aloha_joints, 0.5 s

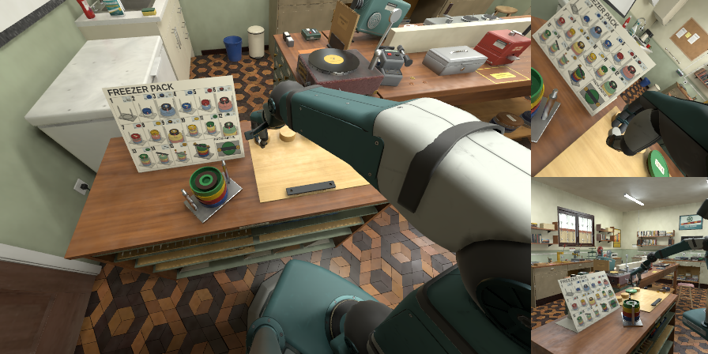R joints -53 5 106 31 0, 364 432 995, 1 1 -100, 59 80 1, 14, tips 15 31 124, 21 60 126, 4 61 125. Torso joints 481. Base. Head 30 56. Camera 2 208 1421, 49 28 -83, 49 -87 0
[-0.929, 0.095, 1.855, 0.536, -0.008, 0.15, 0.015, 0.031, 0.124, 0.021, 0.060, 0.126, 0.004, 0.061, 0.125, 0.481, 0.000, 0.000, 0.000, 0.518, 0.976]

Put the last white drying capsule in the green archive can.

[-1.164, 0.086, 1.828, 0.575, 0.003, 0.00, 0.016, 0.038, 0.122, 0.021, 0.055, 0.124, 0.004, 0.058, 0.124, 0.481, 0.000, 0.000, 0.000, 0.517, 0.976]
